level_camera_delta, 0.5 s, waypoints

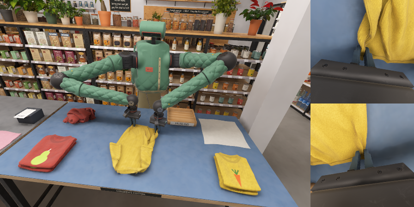R -138 697 900, 0 100 0, -97 0 25, 13. L 49 696 831, 0 100 0, -92 0 39, 13. Base. Camera 711, 2 49 87, 100 -5 0

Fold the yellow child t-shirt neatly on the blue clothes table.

R510503498500501500493 L493504503500500499493 B500500500
